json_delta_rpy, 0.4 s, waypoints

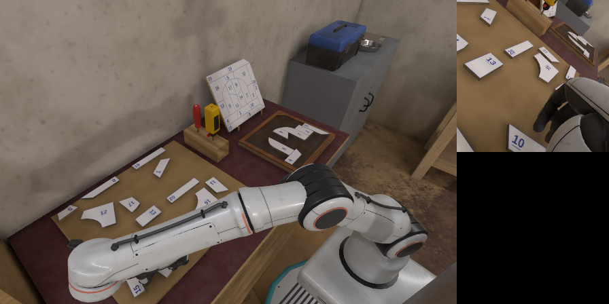R 438 487 25, 1 1 -100, 27 -96 -1, 21, tips 24 37 155, 24 96 156, 9 62 105, -14 57 94, -30 55 84. Base. Camera 77 577 744, 54 -50 -67, -67 -74 1

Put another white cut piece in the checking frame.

{"arm": {"position": {"x": -1.8, "y": 0.9, "z": -10.0}, "rotation": {"roll": 0.4, "pitch": 0.3, "yaw": 0.5}, "thumb": {"thumb_x": -0.2, "thumb_y": -0.3, "thumb_z": 0.0}, "index": {"index_x": 0.0, "index_y": -0.1, "index_z": 0.0}, "middle": {"middle_x": 0.0, "middle_y": -0.1, "middle_z": -0.2}, "ring": {"ring_x": -0.1, "ring_y": 0.0, "ring_z": 0.2}, "little": {"little_x": 0.4, "little_y": 0.0, "little_z": 0.0}}}
